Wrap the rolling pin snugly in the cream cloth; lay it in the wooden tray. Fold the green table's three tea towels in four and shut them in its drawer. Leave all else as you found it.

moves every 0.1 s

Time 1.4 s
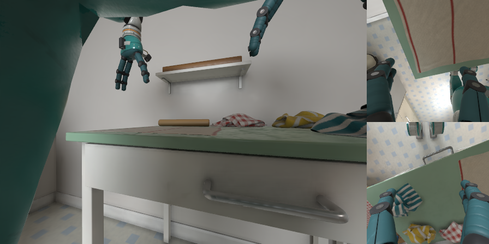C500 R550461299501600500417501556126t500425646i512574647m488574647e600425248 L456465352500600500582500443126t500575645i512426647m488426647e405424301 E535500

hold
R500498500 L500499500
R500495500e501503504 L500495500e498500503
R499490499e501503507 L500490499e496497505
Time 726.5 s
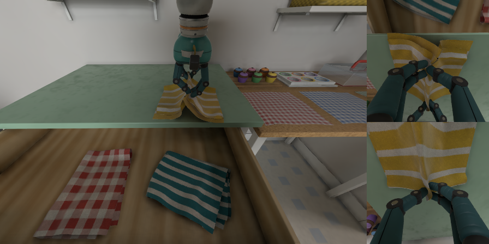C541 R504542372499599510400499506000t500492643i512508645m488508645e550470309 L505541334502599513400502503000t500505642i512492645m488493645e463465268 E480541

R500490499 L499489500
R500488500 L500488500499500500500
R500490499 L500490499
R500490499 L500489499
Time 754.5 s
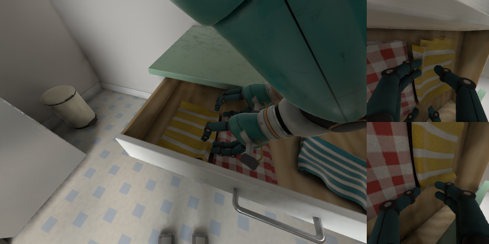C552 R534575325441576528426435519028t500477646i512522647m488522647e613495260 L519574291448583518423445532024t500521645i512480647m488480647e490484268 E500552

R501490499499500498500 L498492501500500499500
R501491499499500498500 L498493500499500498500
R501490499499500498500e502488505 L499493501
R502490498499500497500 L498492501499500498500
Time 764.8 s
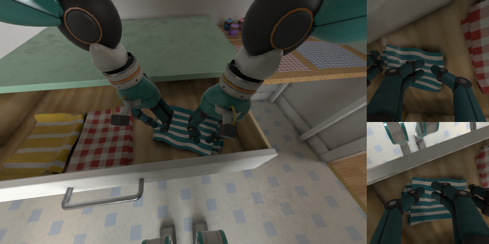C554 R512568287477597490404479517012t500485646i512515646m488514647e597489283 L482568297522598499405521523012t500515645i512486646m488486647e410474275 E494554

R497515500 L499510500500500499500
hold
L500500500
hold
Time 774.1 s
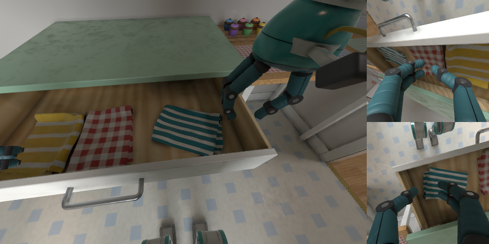C554 R529541287489599497401490506040t500471646i512527647m488528647e609469282 L417553269542582538409538518012t500515646i512486646m488486646e364446211 E494554

L488502490503500499500e502491498
L486502489504499500500e503488502
L485501488504499499500
L486503485504499499500
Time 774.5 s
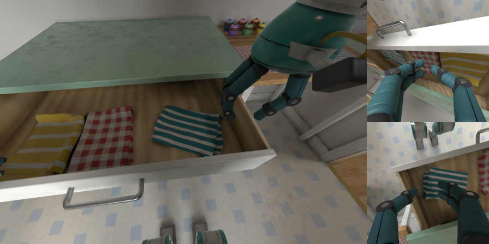C554 R529541287490599497401490506040t500471646i512527647m488528647e609469282 L410554263543579544410538519012t500515646i512486646m488486646e365442211 E494554

L483503483505499499500
L479504480506499498500e498501479
L485505478507499498500
L496508478509497500500
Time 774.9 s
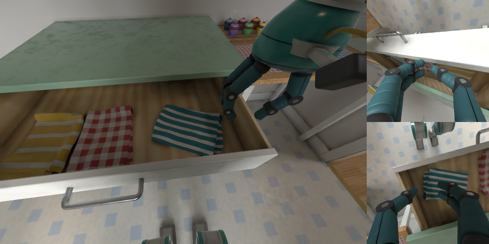C554 R529541287490599497401490506040t500471646i512527647m488528647e609469282 L404555256543574551410538521012t500515646i512486646m488486646e365442203 E494554

L503508481511495502500
L505512478512494503500e496520504
L505514478513493504500e496527507
L506518486510495504500e497532512
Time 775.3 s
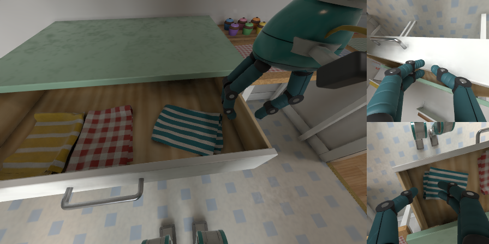C554 R529540288489599497401490506040t500471646i512527647m488528647e609469282 L405561246533565569406529518012t500515646i512486646m488486646e363451205 E494554

L508522496507497503500e499537511
L511526500506498502500e500539510
L510524502505498502500
L507518504503499501500
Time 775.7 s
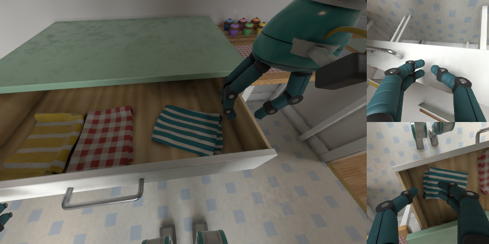C554 R529541287489599497401490506040t500471646i512527647m488528647e609469282 L409571247529560575405524518012t500515646i512486646m488486646e363467209 E494554

L504513506
L503510507
L503509506
L501506504
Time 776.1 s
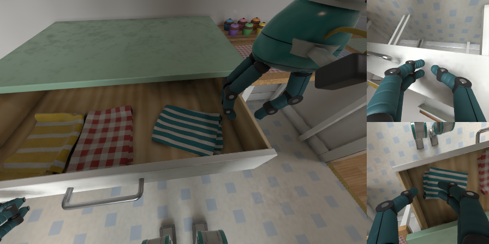C554 R529541287489599497401490506040t500471646i512527647m488528647e609469282 L410576249529559575405524518012t500515646i512486646m488486646e364473212 E494554

hold
hold
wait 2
L500500503
L499500506
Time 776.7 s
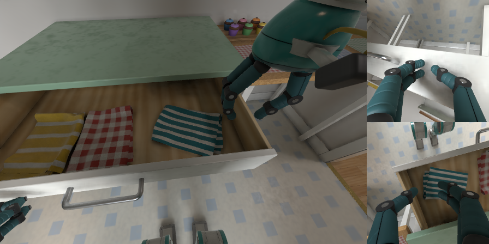C554 R529541287489599497401490506040t500471646i512527647m488528647e609469282 L410576250529560575405524518012t500515646i512486646m488486646e364473213 E494554

L499500508
L499499509
L499499510
L499500510t500502500
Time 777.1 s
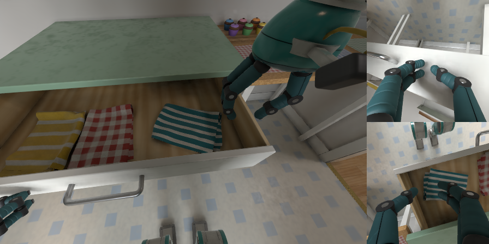C554 R529541287489599497401490506040t500471646i512527647m488528647e609469282 L410576253529560575405524517011t500514645i512486646m488486646e364472213 E494554

L499500513
L498500516
L498499518t500503501
L498499519
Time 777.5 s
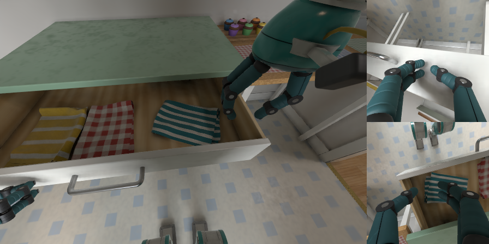C554 R529541287489599497401490506040t500471646i512527647m488528647e609469282 L409576258529560575405524517011t500514644i512486646m488486646e364472215 E494554

L498499520t500503502
L497499522
L497500523t500503502
L497500524
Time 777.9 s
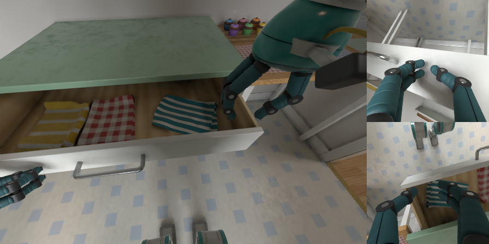C554 R529541287489599497401490506040t500471646i512527647m488528647e609469282 L408576267529560575405525518011t500514645i512486646m488486646e365472218 E494554

L497500523e502499512
L497500523t500504501
L497500523
L497499524501500501500
